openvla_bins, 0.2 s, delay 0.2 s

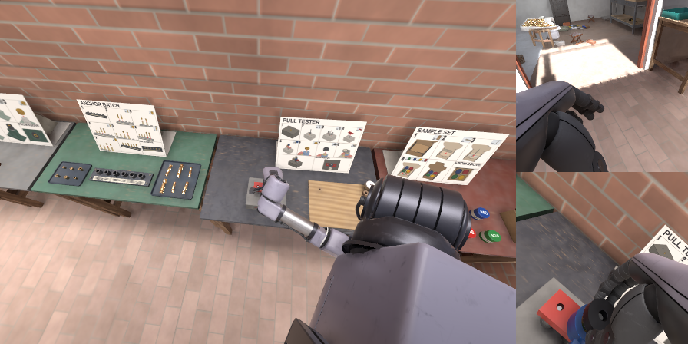R 42 50 839, 0 46 89, -2 -89 46, 36, tips 13 23 124, 23 73 125, 5 75 126, -13 67 122, -32 68 110. L -229 620 546, -49 25 83, 18 -91 38, 96, tips 15 12 123, 26 -105 124, 5 -106 125, -16 -106 122, -40 -102 103. Base. Head -59 63. Camera 1748, 0 -45 -89

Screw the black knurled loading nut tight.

128 128 128 128 138 144 55 128 128 128 128 128 128 128 128 128 128 128 128 128 128 128 128 128 128 128 128 128 255 128 128 128 128 128 128 128 128 128 128 128 128 128 128 128 128 128 128 128 128
